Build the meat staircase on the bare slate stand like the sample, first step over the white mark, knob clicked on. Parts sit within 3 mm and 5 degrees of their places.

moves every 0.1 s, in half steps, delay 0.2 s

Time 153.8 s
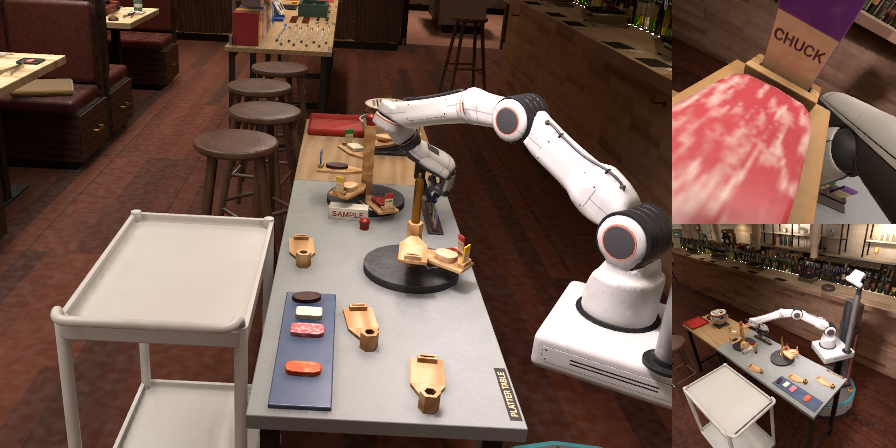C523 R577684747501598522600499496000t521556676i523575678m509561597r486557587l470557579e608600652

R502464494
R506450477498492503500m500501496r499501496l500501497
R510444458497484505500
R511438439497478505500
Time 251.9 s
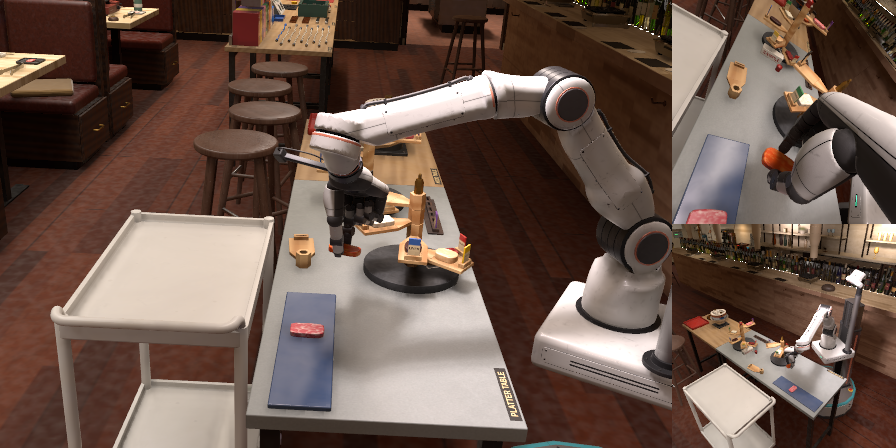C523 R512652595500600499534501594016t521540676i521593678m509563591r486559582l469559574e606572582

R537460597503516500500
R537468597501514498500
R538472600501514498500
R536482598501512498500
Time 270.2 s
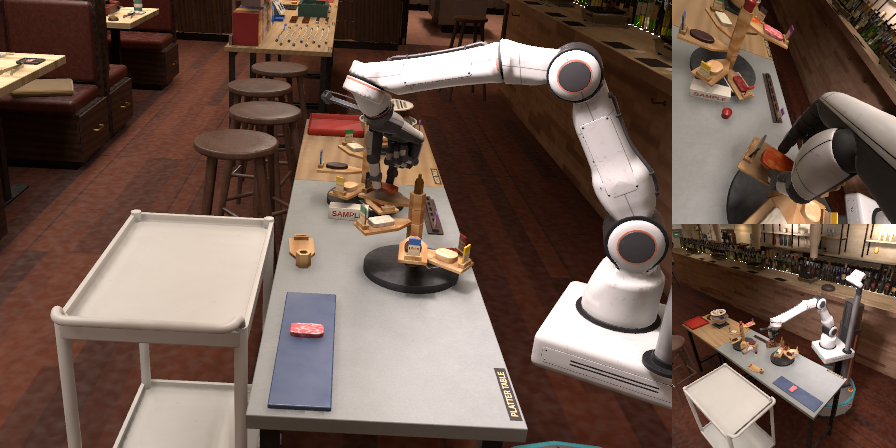C523 R536645664500600500559500581016t521540676i522592678m509563592r486559582l469558574e618565605

R503510502
R502514501
R503512500t501505499i500496499r499501499
R503508500t500502500i500499500r500500499
R502502501500500500500t500499500i500501500r500499500
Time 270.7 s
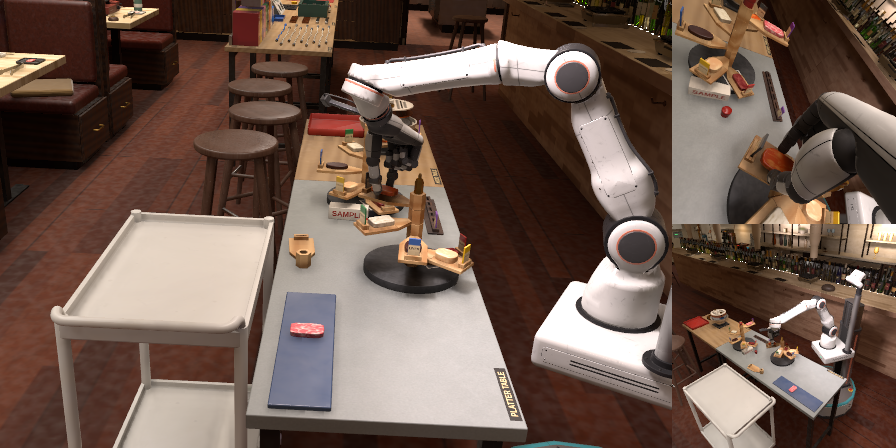C523 R536647664501600499560500580016t521540676i522592678m509563592r486559582l469558574e617566605

Rt500499500i500501500r500500501
Rt500498500i500502500
Rt500498500i500502500
Rt500496500i500505500m500500502r500499502l500499502
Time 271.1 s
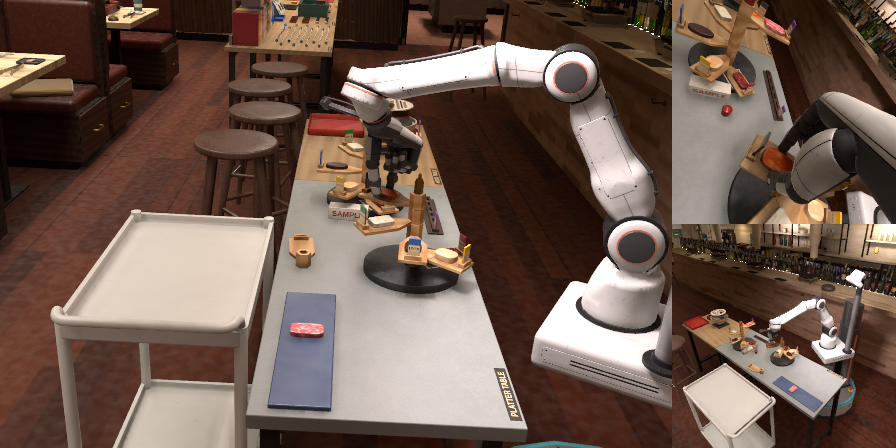C523 R536648664501600499560500580018t521538677i522594678m509563592r486559582l469558574e617566606

Rt500497500m500501505r500498506
Rm500500506r500498506l501496505
R503496500m500501506r500499506l502497505
R503480500m500500503r500501504
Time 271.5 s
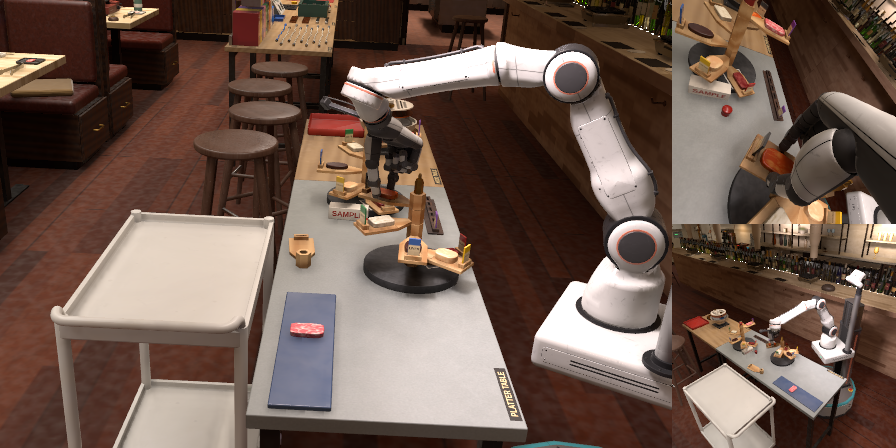C523 R536648664501600499560500580024t521535677i522598678m509563594r486558585l469557576e617566606

R502464497t500498500i499501500m500500503r500500503l501500503
R498460482502502504500m500500503r500500503l500500502
R489470463505506506500t500499500m500500503l500500502
R463484448509510511500m500500503l500501502
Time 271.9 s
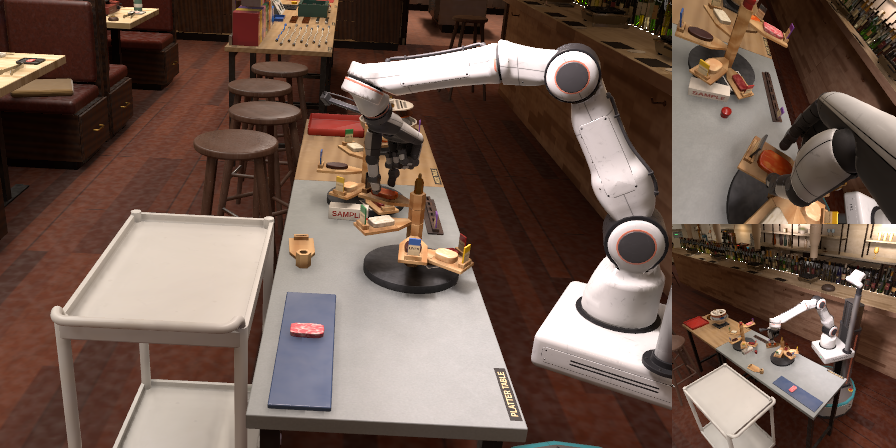C523 R536644664501600499560500580025t521534677i522600678m509563600r486558591l470554581e618565605

R436494441514512515500
R419510448516514516500m500500502
R412522463515514518500m500499502l500500501
R407532476515514518500
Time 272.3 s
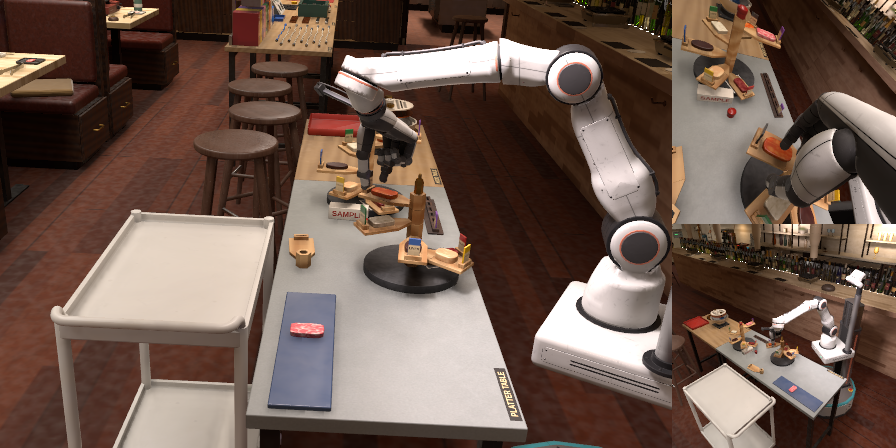C523 R527640654493599507565500576027t521533677i521601678m509563603r486557594l470555584e615566601

R405538485516514519500
R413550495518516520500
R422562504518514520500
R438578508517512517500
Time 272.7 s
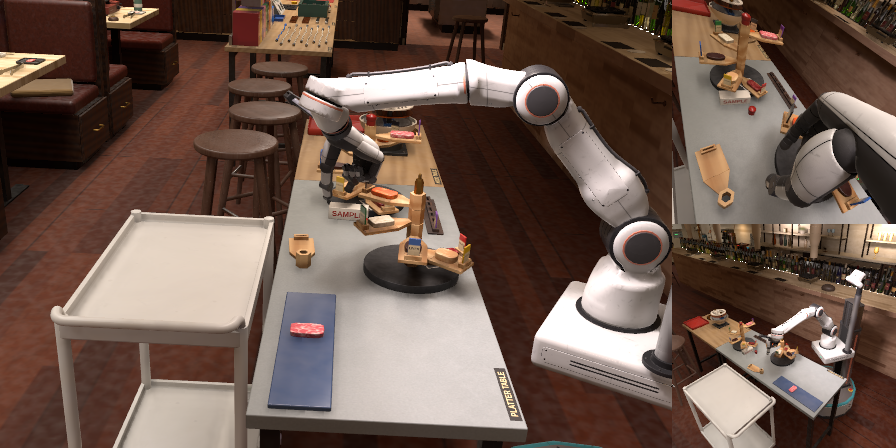C523 R504648648481596522575499567026t521533677i521601678m509562605r486557594l470555585e595581599

R456588511516510516500
R473596510511508512500
R487592508507504507500
R497570505
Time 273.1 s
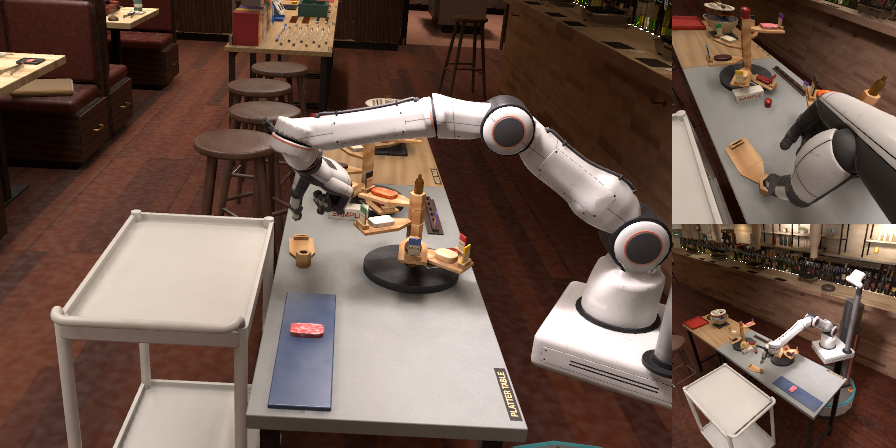C523 R491665650474590536581500559026t521533677i521601678m509562605r486557594l470555585e584595598

R503546502
R504520501
hold
R502498501
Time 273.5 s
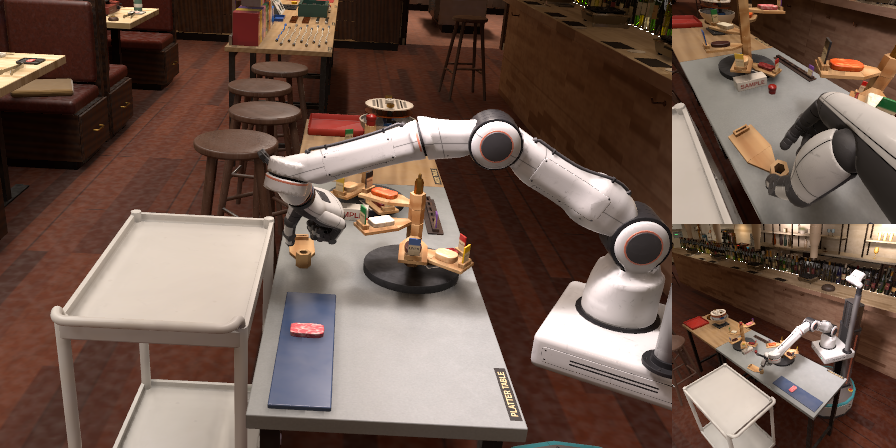C523 R489678651473588539582500558026t521533677i521601678m509562605r486557594l470555585e582598598

hold
hold
hold
R503516502
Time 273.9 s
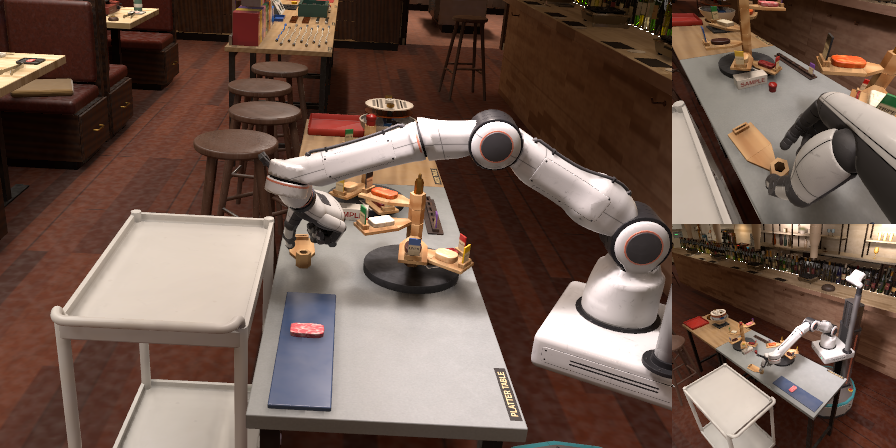C523 R489679651473588538581500558026t521533677i521601678m509562605r486557594l470555585e582598598

R504534505
R505540503
R502528501t500503500i500495500
R503518500t500505500i500493500
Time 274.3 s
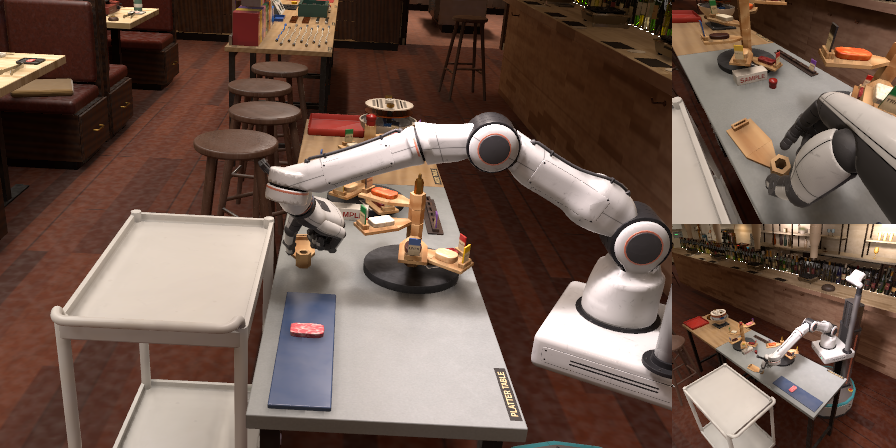C523 R490685652473588538582500558026t521533677i521601678m509562605r486557594l470555585e581600598

R503512500t500505500i500493499
R502504501t500504500i500493499
R502500501t500504500i500494500
Rt500504500
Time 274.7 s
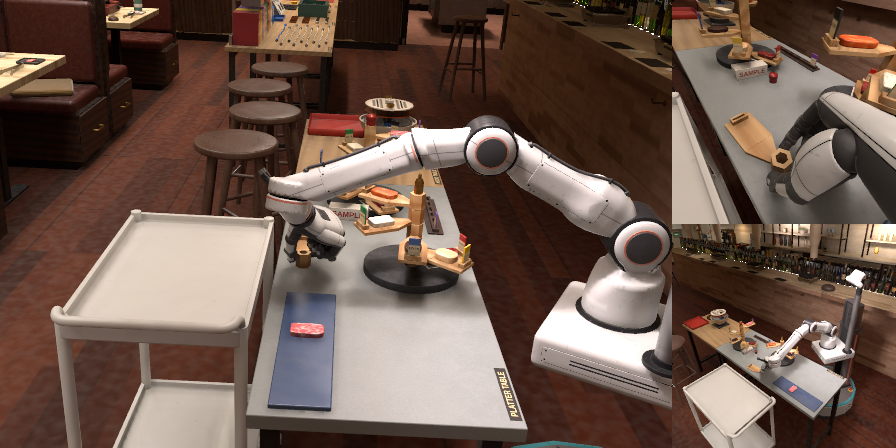C523 R490689651473588538581500558018t521538677i521594678m509562605r486557594l470555585e580601598

Rt500500499i500499500
Rt501509498i502490497m500500498r500500498l500501498
Rt502519495i503481494m500500495r500500496l501501496
Rt502527492i504474491r500500496
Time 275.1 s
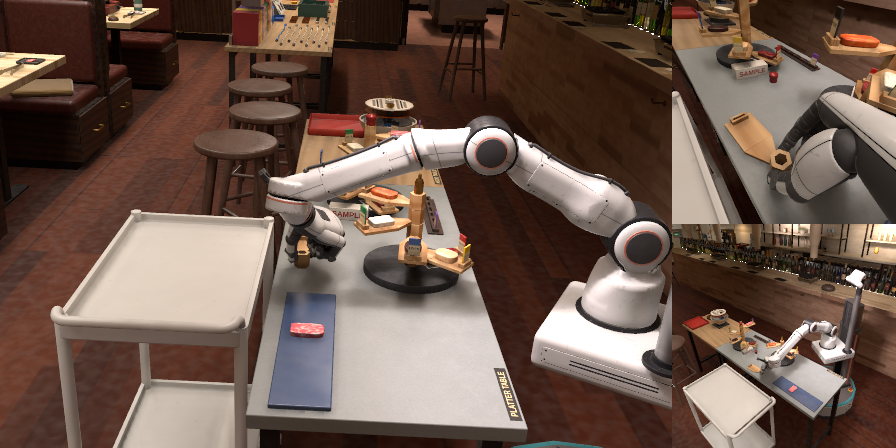C523 R489689652473588538581500558015t521540676i522591678m509562605r486557594l470555585e580601598

Ri504475491m500500495r500500496l501501496
Rt502527492i504474491m500500496r500500496l501501496
Rm500500496r500500496
R503494500t503527492m500500496r499501496l500501497
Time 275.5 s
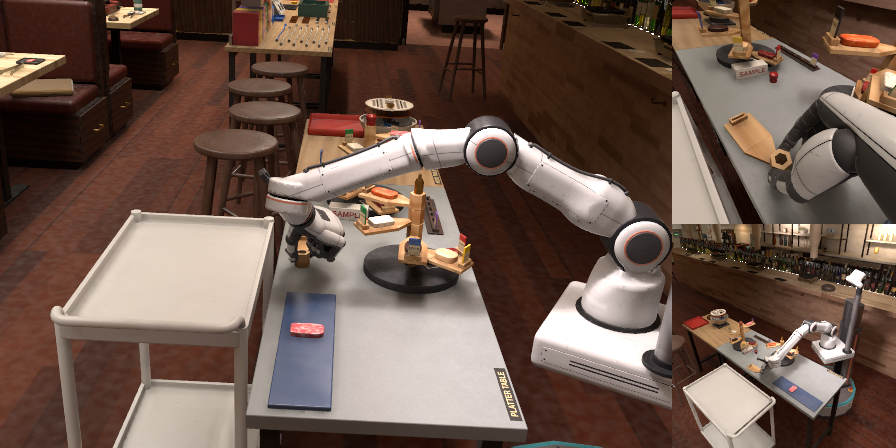C523 R489689652473588538581500558012t521542676i522589678m509562599r486557588l470557579e580601598

R503472500m500500496r499501496l500501497
R503446502m500500496r500501496l500501497
R503416502t503526492m500500496r500501496l500501497
R506398502
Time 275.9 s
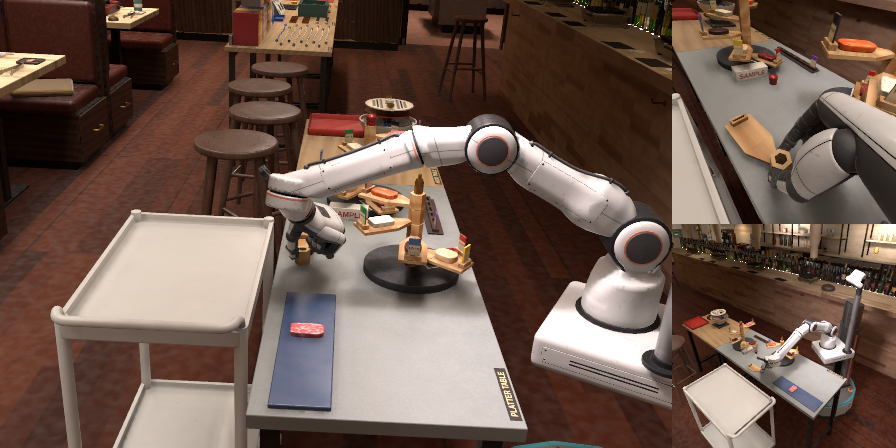C523 R489685651472588538581500558012t521542676i522589678m510562594r486558583l470558575e581600598

R512388501500502500500m499501497r499502498l500501498
R515390503
R519390504
R529390503501504498500
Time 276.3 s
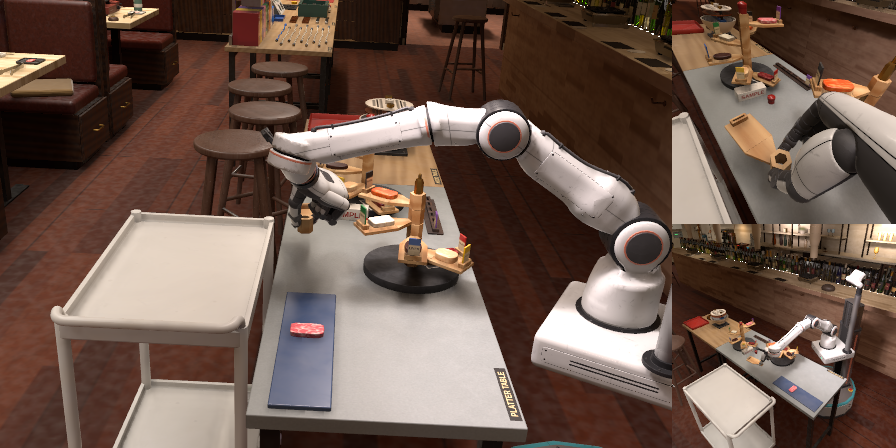C523 R491663652472588538582501558012t521542676i522589678m509563590r486559580l469559572e585593598

R541396504503506500500
R554402503502506501500
R572420502500508500500
R589438499501510498500
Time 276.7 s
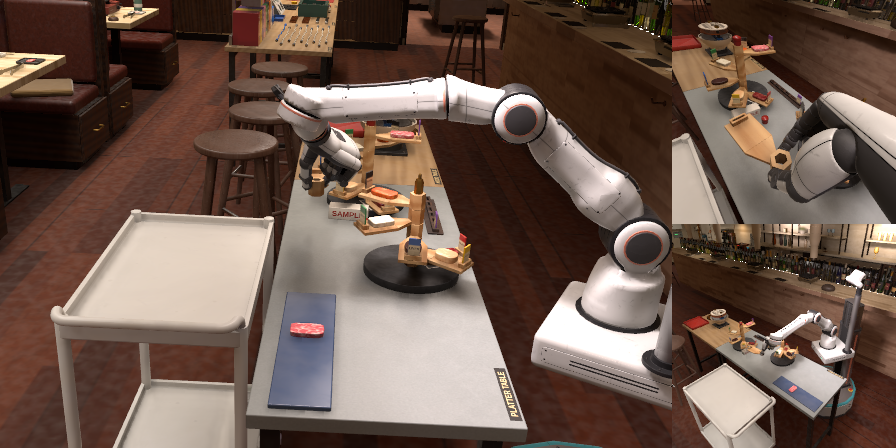C523 R498640652473588539583501556012t521542676i522589678m509563589r486560580l469559572e592585598

R601456492501512498500
R607468487500512497500
R609472481500512497500
R609470476500512497500
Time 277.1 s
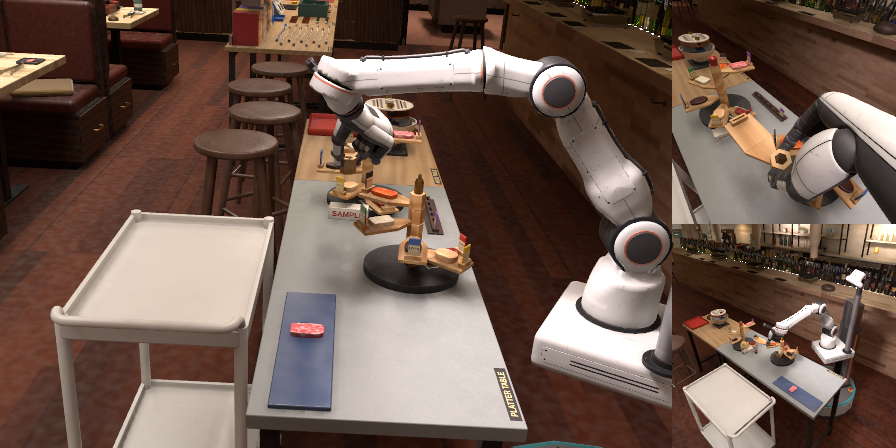C523 R517628651475588541586501551012t521542676i522589678m509563589r486560580l469559572e607571597

R607470472500512497500
R604474473500510497500
R604484473500510497500
R596496477500508497500
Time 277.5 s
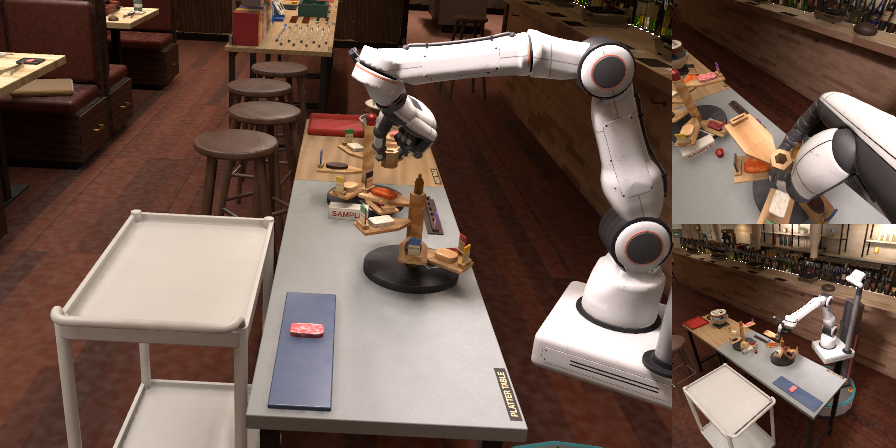C523 R540621646478588542590502545012t521542676i522589678m509563589r486560580l469559572e627560595

R572512484500506497500
R542520493
R518518498
hold
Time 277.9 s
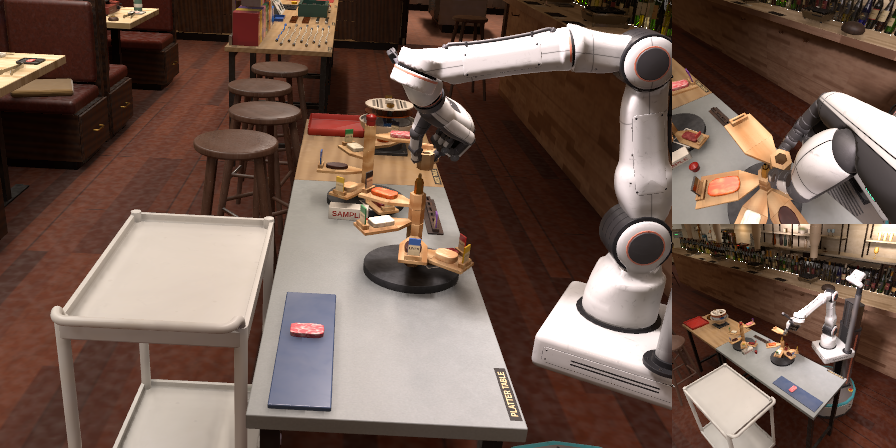C523 R557621641479588543591502541012t521542676i522589678m509563589r486560580l469559572e644556593

R502500501500502497500
hold
hold
R496500517502500501500
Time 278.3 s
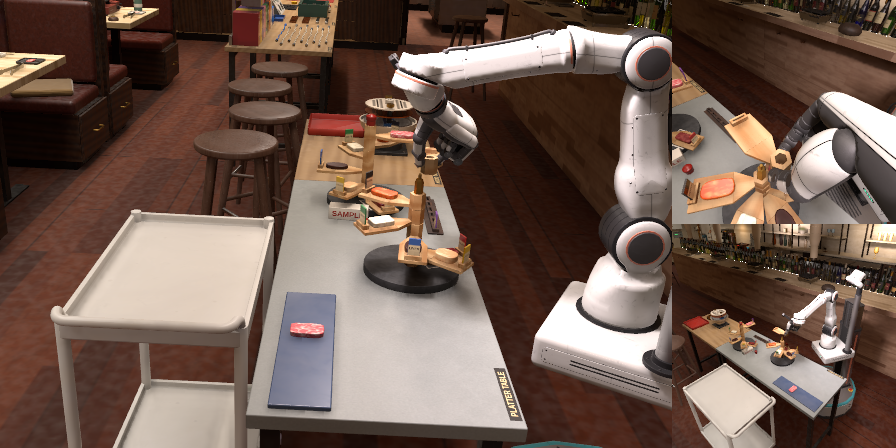C523 R559623641481588543592500540012t521542676i522589678m509563589r486560580l469559572e645555593

R490504532503500502500
R488508538503500502500
R489512534503500502500
R493520520503498502500
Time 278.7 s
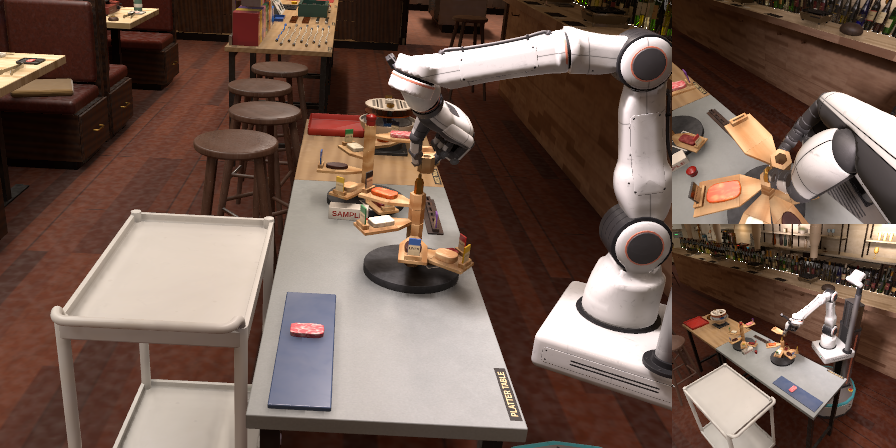C523 R557624646480587544592500540012t521542676i522589678m509563589r486560580l469559572e643556594

R500530507
R503534502
R503534500
R503536500
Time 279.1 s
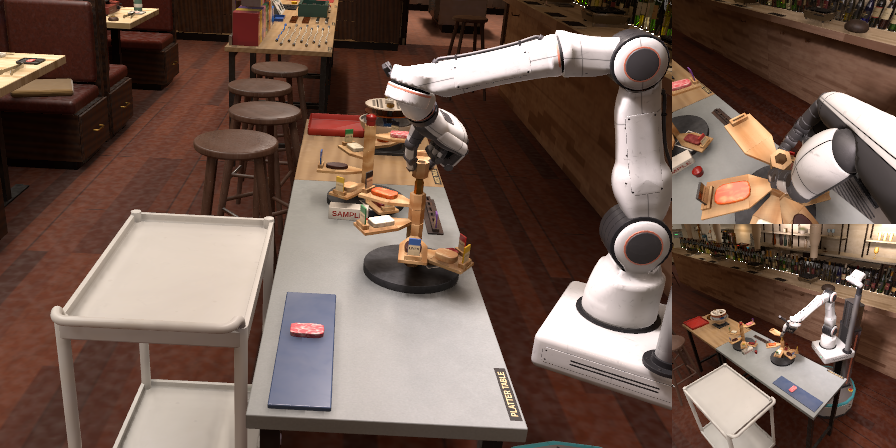C523 R555629650479587546591501541012t521542676i522589678m509563589r486560580l469559572e641556594

R503536500
R503522500
hold
hold
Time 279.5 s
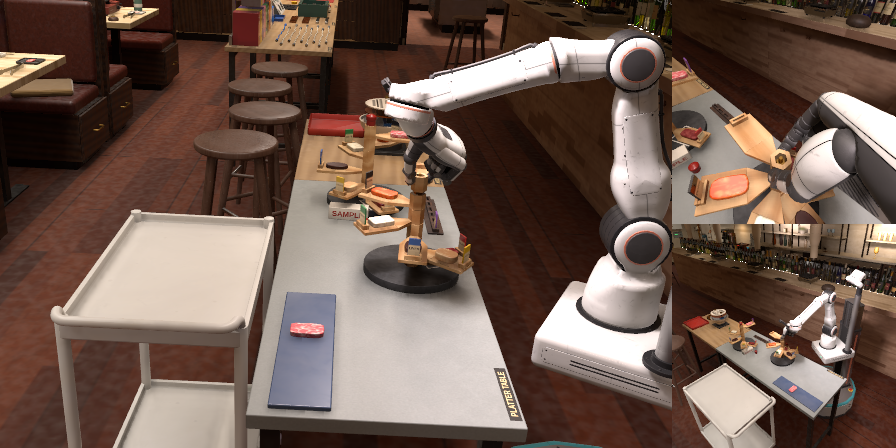C523 R555637650479586546591501541012t521542676i522589678m509563589r486560580l469559572e639556594

R503502500
R503504500
R503506500
R503506500t502520494i503480493m500501500r500501499
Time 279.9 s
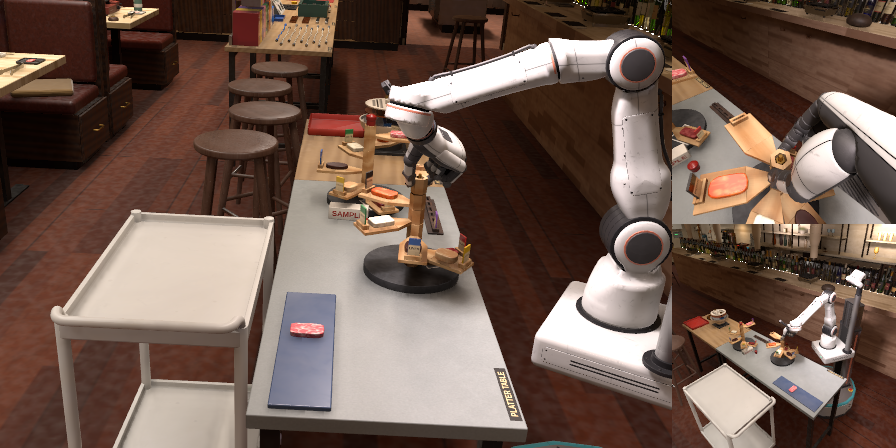C523 R555638649479586546591501541012t521542676i522589678m509563589r486560580l469559572e639556594

Rt501507498i501493498m500501500r500501500
R502502501t500499500i500501500m500499500r500499500
R502502501t500499500i500501500m500499500r500499500
Rt500499500i500502500
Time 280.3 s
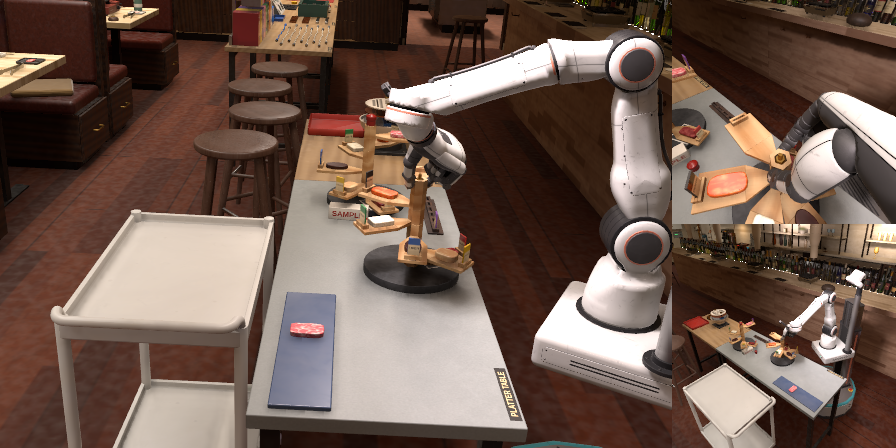C523 R555639649479586546591501541014t522541676i522590678m509564589r486560580l469559572e639557595

Rt500498500i500502500
Rt500495500i500506500m500500503r500500502l500499502
Rt500492500i500508500m500497505r500499505l501496504
Rt500495500m500499509l500499506
Rm500500509r500498509l501499504
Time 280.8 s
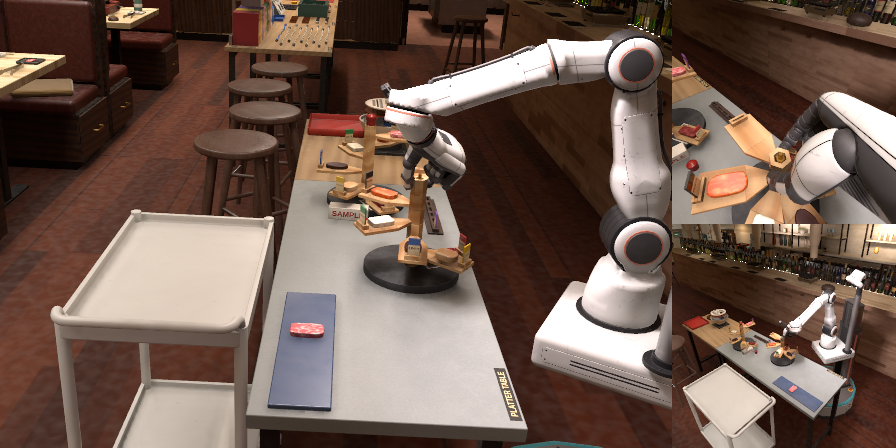C523 R555639649479586546591501541019t522538676i522594678m509563590r486559580l469559572e639557595

R504496498m500500509l501499507
R510484485m500500507r500499506
R515472471m500500503r500500503l501499505
R518466464m500501502r500500503
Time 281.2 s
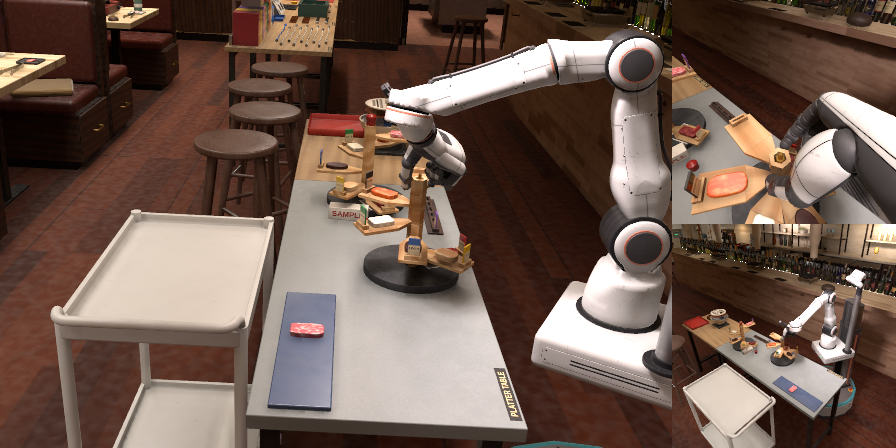C523 R555639649479586546591501541026t522533676i522600678m509561601r486557590l469556579e639557594

R520468468t500502500i500497500
R530472485498502499500t500508500i500492500l500500501
R542478503494506498500t500511500i500488500
R563488532487512494500t499511500i500488500
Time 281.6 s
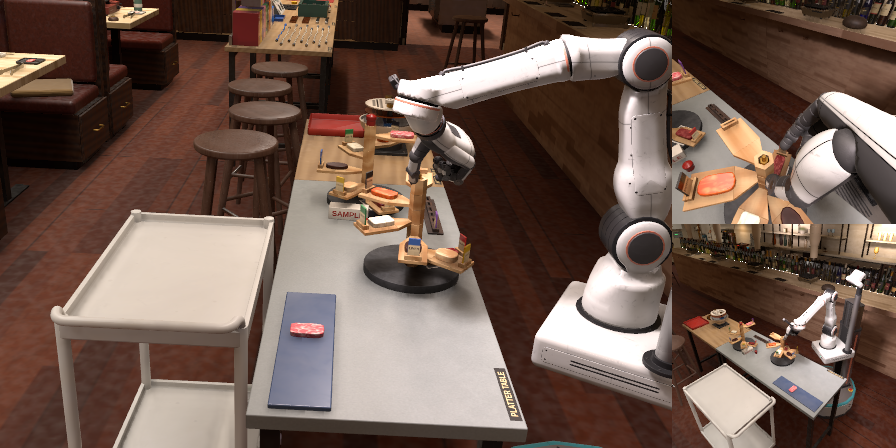C523 R559632642479586546591501541026t522533676i522600678m509561605r486557594l470555584e644555593

R576498558483516493500t500501500i500497499
R571510576482518495500t501510498i502489497m500500498r500501497l500501498
R563522588483518493500t500502500i500498500m500500501r499500500l501500500
R548532595483516493500r500500501
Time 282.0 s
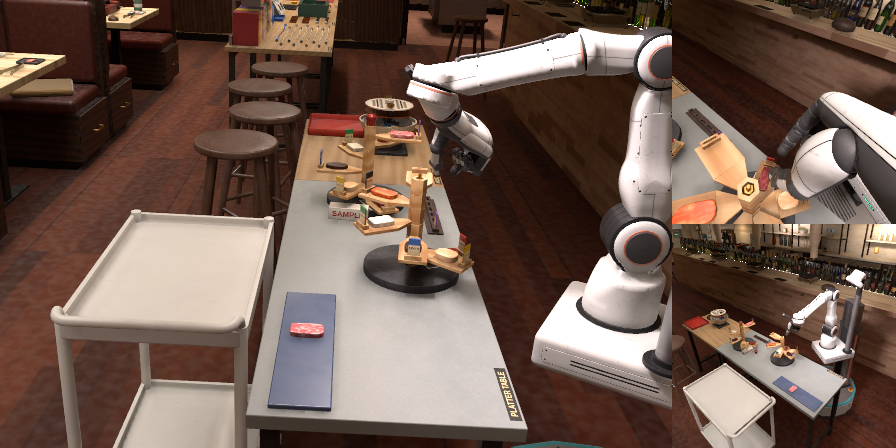C523 R574630650485591538594502533009t521543676i522587678m509562605r486557594l470555585e653554594

R534538597483516493500t500501500i499500500m500500501r500500501
R522544601485518494500t501514496i502487496m500500496r500501496l500501497
R512548601483516496500t500502500i500498500m499500500r500500499l500501500
R505552601485514497500t500507498i501494498m500500498r500500498l500500498
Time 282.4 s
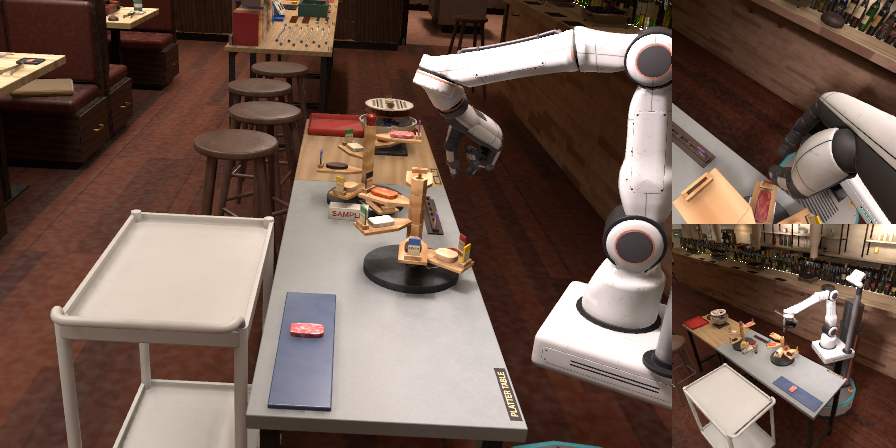C523 R583637667492596527597501522004t522547676i522584678m509562606r486557594l470555585e649555597

R497552598487514498500t499492503i498509503m500500502r500500503l500499502
R490556598487514498500i499507502r500500502
R484560596487514498500
R479566590488512499500t500498500
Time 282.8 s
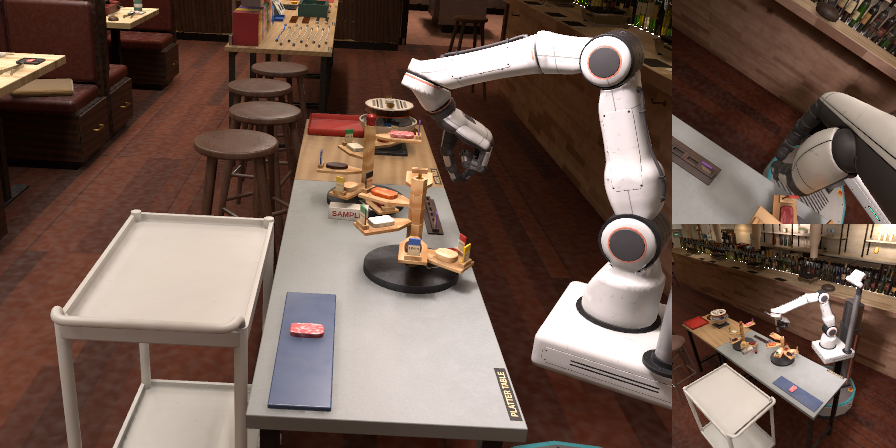C523 R584648688498599515599501510000t522554675i523578676m509562604r486557592l470556583e634560611

R475570585489510502500
R477572572492510501500
R479574558493508503500
R485564536496504502500
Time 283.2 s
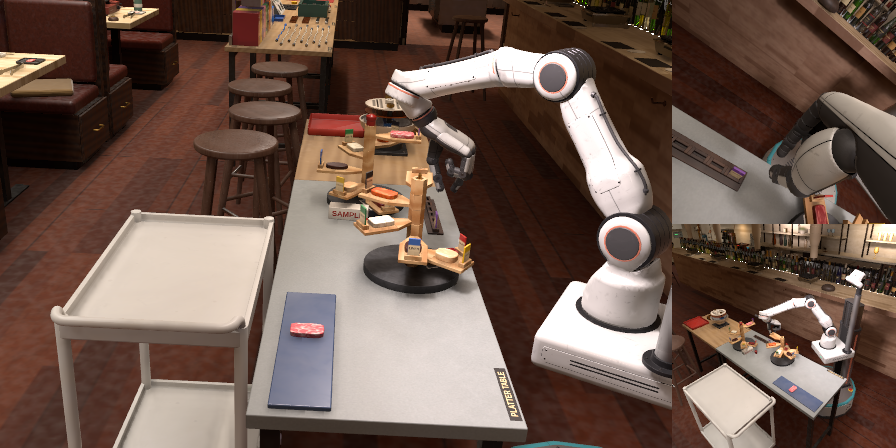C523 R580662707500600504600500500004t521548677i522585678m509562605r486557594l470555585e619573630

R493544517
R498522503
hold
hold
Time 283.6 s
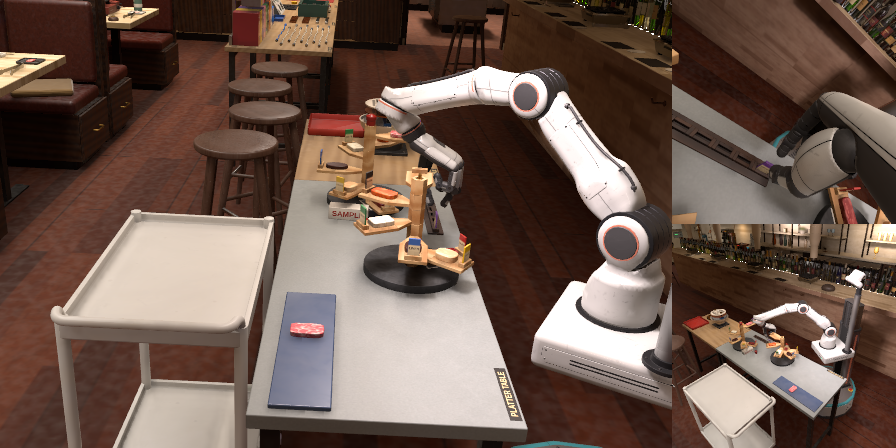C523 R576675715500600499600500496004t521548676i522585678m509562605r486557594l470555585e612584641

R500498500
hold
hold
hold
hold
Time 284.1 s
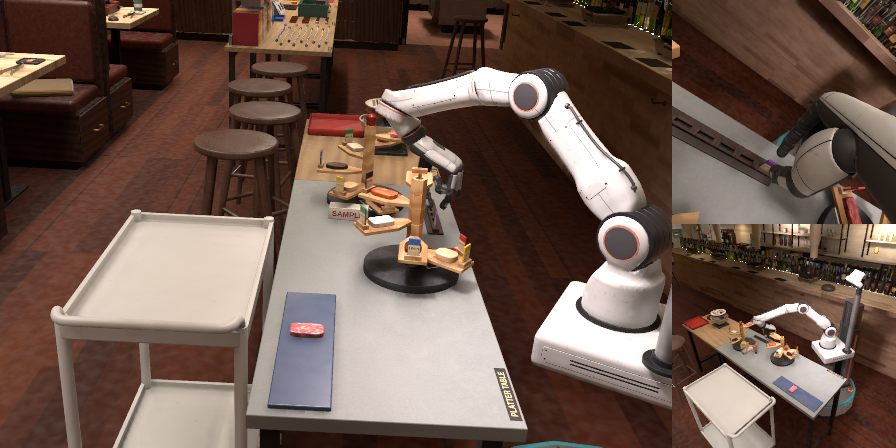C523 R576676715500600500600500496004t521548676i522585678m509562605r486557594l470555585e613584640

hold
R501514498
R503530500502500501500
R503534500
R503526500t500503500i500497500
R503518500t500505500i500495500
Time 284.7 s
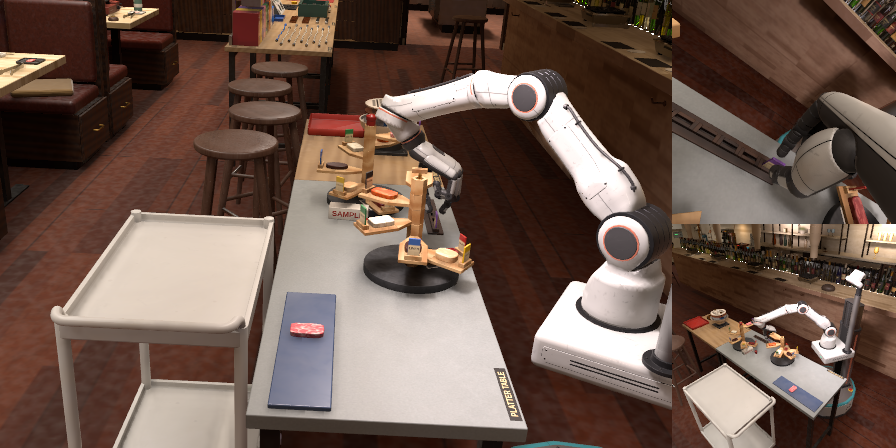C523 R576681716499600500600501496004t521548676i522585678m509562605r486557594l470555585e612585641

R503512500
Rt500504500i501495500
R501500498t500504500i501495500
Rt500504500i501495500
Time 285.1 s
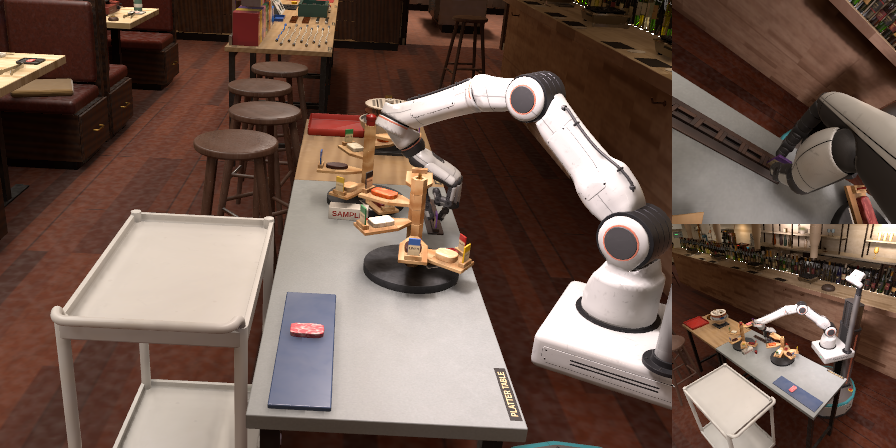C523 R576685716499600500600501496000t521552676i523580678m509562605r486557594l470555585e611586642

Rt500504500
Rt500506498i501493497m500500499r500500499l501501499
Rt501513495i502486494m500500496r500500496l501501496
Rt502519492i503480491m500500495
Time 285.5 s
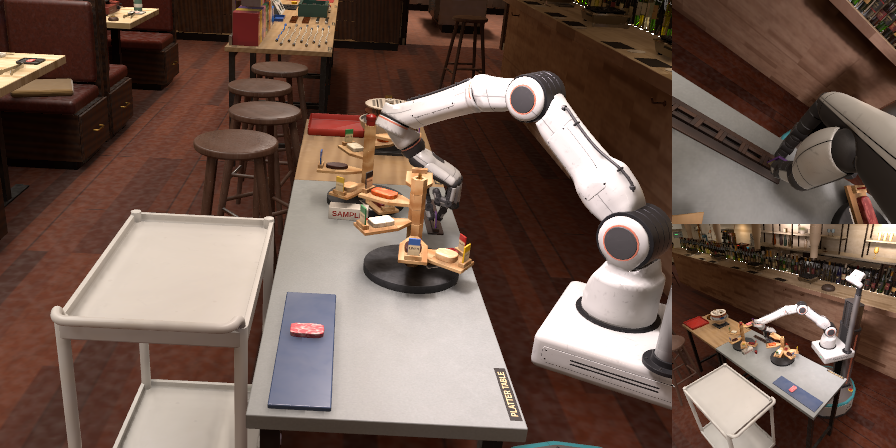C523 R576685716499600501600501496000t521555677i523577679m509562605r486557594l470555585e611586642

R501498498t502518493i503481492m500500495r500500496l501501496
Rm500500495r500500496l501501496
Rm500500496r500500496
R501494498m500500496r500501496l500501497
